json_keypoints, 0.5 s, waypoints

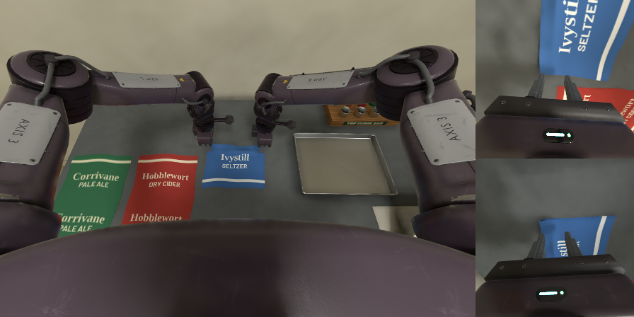R 527 -94 75, 0 0 -100, -100 2 0, 40. L 532 114 76, 0 0 -100, -100 2 0, 39. Base. Head 0 62. Camera 122 0 729, 47 0 -89, 0 -100 0
{"right": {"points": [527.5, -94.1, 195.4, 557.0, -94.9, 75.3, 497.2, -93.7, 75.5]}, "left": {"points": [532.5, 114.7, 196.3, 502.5, 114.8, 76.4, 561.8, 113.7, 76.2]}, "base": [0.0, 0.0, 0.000], "head": [0.001, 1.082]}

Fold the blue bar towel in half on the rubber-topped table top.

{"right": {"points": [536.1, -93.5, 181.1, 572.6, -94.4, 61.1, 499.8, -92.9, 61.1]}, "left": {"points": [542.2, 113.3, 182.7, 507.8, 113.6, 62.6, 577.4, 112.0, 62.8]}, "base": [0.1, 0.0, 0.000], "head": [0.004, 1.081]}
